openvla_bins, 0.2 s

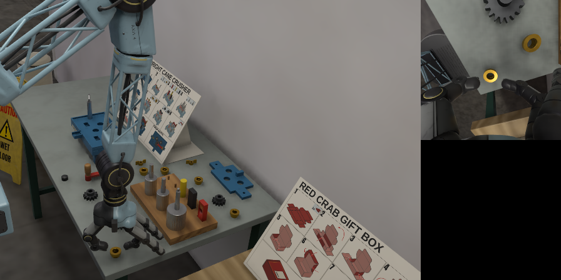R -267 308 1260, -9 85 52, 98 0 17, 41, tips 0 -33 157, 30 125 157, 0 31 160, -30 125 157. Base. Camera 973, 10 -85 -52

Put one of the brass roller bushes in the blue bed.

126 136 136 130 128 129 58 128 132 127 128 127 129 128 125 127 128 127 129 128 128 128
